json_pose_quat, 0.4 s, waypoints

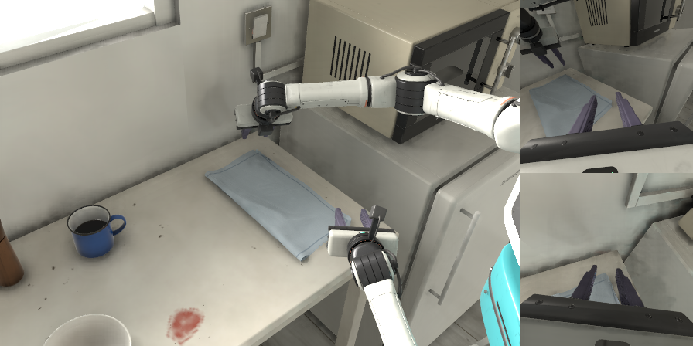R 571 -623 824, 18 -59 -79, -96 -30 0, 45. L 328 -353 814, 6 -92 -39, -100 -6 0, 45. Camera 471 470 1606, 6 -76 -64, -99 -10 3
{"right": {"position": [0.571, -0.623, 0.824], "rotation": [0.193, 0.761, -0.561, 0.264], "gripper": 0.045}, "left": {"position": [0.328, -0.353, 0.814], "rotation": [0.378, 0.605, -0.573, 0.403], "gripper": 0.045}}

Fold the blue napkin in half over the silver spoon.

{"right": {"position": [0.570, -0.580, 0.876], "rotation": [0.194, 0.760, -0.561, 0.264]}, "left": {"position": [0.325, -0.310, 0.857], "rotation": [0.380, 0.604, -0.573, 0.402]}}
